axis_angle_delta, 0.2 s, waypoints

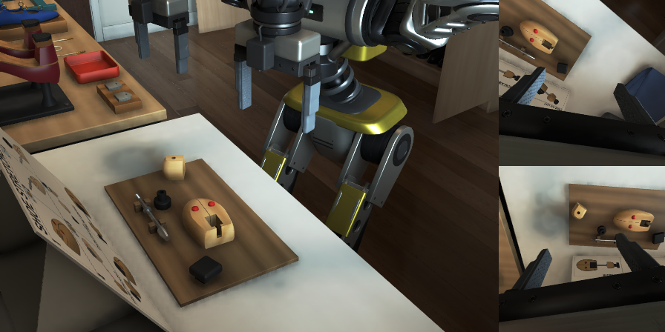R 391 -95 1030, 0 0 -100, 3 100 0, 98. L 454 224 1052, 0 0 -100, -2 100 0, 105. Base. Camera 1030 693 1418, -63 -57 -53, -67 74 0

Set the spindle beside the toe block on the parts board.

right position: -0.2 -0.3 -0.9; rotation: 0.00 0.00 -1.00 12.0; gripper: 6.6
left position: 0.7 -2.6 -2.2; rotation: 0.00 0.00 1.00 8.0; gripper: 6.4
base: 0.0 0.0 0.0
